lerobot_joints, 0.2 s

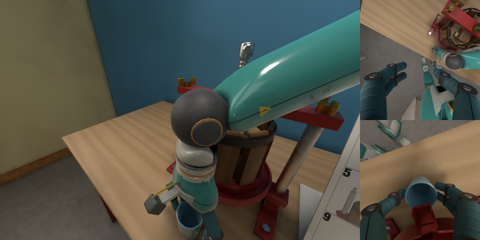R joints 84 31 -98 104 -108 65 -120, 342 -23 37, 0 0 -100, 81 59 0, 59, tips 0 -38 145, 12 38 147, -12 37 146. L joints 110 59 -68 105 -67 99 -31, 400 120 421, 0 -1 -100, -24 -97 1, 54, tips 0 36 145, 12 -35 147, -12 -35 146. Torso joints 482. Base. Head 0 28. Camera 199 0 345, 88 0 -47, 0 -100 0
{"right_j1.pos": 84.0, "right_j2.pos": 30.6, "right_j3.pos": -98.3, "right_j4.pos": 104.1, "right_j5.pos": -107.9, "right_j6.pos": 65.2, "right_j7.pos": -120.3, "right_grip.pos": 46, "right_thumb_x.pos": 0.0, "right_thumb_y.pos": -38.1, "right_thumb_z.pos": 145.1, "right_index_x.pos": 11.5, "right_index_y.pos": 38.3, "right_index_z.pos": 146.7, "right_middle_x.pos": -11.5, "right_middle_y.pos": 36.7, "right_middle_z.pos": 146.4, "left_j1.pos": 109.6, "left_j2.pos": 59.1, "left_j3.pos": -68.1, "left_j4.pos": 104.9, "left_j5.pos": -66.9, "left_j6.pos": 99.3, "left_j7.pos": -30.9, "left_grip.pos": 43, "left_thumb_x.pos": 0.0, "left_thumb_y.pos": 36.1, "left_thumb_z.pos": 145.4, "left_index_x.pos": 11.5, "left_index_y.pos": -34.9, "left_index_z.pos": 146.9, "left_middle_x.pos": -11.5, "left_middle_y.pos": -35.4, "left_middle_z.pos": 146.4, "t1.pos": 481.9, "forward.pos": 0.0, "left.pos": 0.0, "turn_left.pos": 0.0, "pan.pos": 0.0, "tilt.pos": 28.1}

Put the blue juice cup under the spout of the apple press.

{"right_j1.pos": 84.0, "right_j2.pos": 30.6, "right_j3.pos": -98.3, "right_j4.pos": 104.1, "right_j5.pos": -107.9, "right_j6.pos": 65.2, "right_j7.pos": -120.4, "right_grip.pos": 53, "right_thumb_x.pos": 0.0, "right_thumb_y.pos": -42.4, "right_thumb_z.pos": 145.0, "right_index_x.pos": 11.5, "right_index_y.pos": 41.7, "right_index_z.pos": 146.6, "right_middle_x.pos": -11.5, "right_middle_y.pos": 40.5, "right_middle_z.pos": 146.4, "left_j1.pos": 109.6, "left_j2.pos": 59.1, "left_j3.pos": -68.1, "left_j4.pos": 104.9, "left_j5.pos": -66.9, "left_j6.pos": 99.2, "left_j7.pos": -30.9, "left_grip.pos": 43, "left_thumb_x.pos": 0.0, "left_thumb_y.pos": 36.8, "left_thumb_z.pos": 145.7, "left_index_x.pos": 11.5, "left_index_y.pos": -35.2, "left_index_z.pos": 146.6, "left_middle_x.pos": -11.5, "left_middle_y.pos": -35.8, "left_middle_z.pos": 146.5, "t1.pos": 482.0, "forward.pos": 0.1, "left.pos": 0.2, "turn_left.pos": 0.0, "pan.pos": 0.0, "tilt.pos": 28.1}
